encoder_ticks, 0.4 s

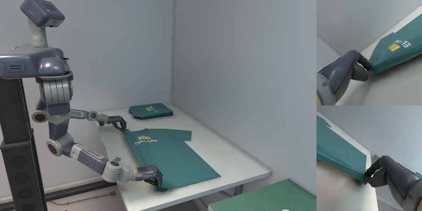R joints 86 -18 -35 92 60 -48 -87, 453 -316 853, 51 0 -86, 86 0 51, 1, tips 16 36 125, 22 50 126, 7 52 127, -12 47 122, -27 48 110. L joints -41 -28 42 94 45 -7 -27, 451 299 854, 51 0 -86, -86 -1 -51, 1, tips 16 -36 125, 22 -52 126, 6 -53 126, -13 -47 122, -27 -49 110. Torso joints 680. Base. Camera 120 -1114 1524, 37 87 -32, 92 -38 1
3029,1838,1647,3098,2736,1498,1056,1,16,36,125,22,50,126,7,52,127,-12,47,122,-27,48,110,1587,1731,2528,3119,2559,1969,1744,1,16,-36,125,22,-52,126,6,-53,126,-13,-47,122,-27,-49,110,680,0,0,2048

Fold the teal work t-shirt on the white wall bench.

3030,1802,1743,3069,2840,1434,906,0,19,72,107,19,30,116,5,39,120,-12,47,122,-27,48,110,1524,1633,2470,3089,2603,2138,1780,0,19,-73,107,19,-31,116,5,-42,121,-12,-47,122,-27,-49,110,680,0,0,2048
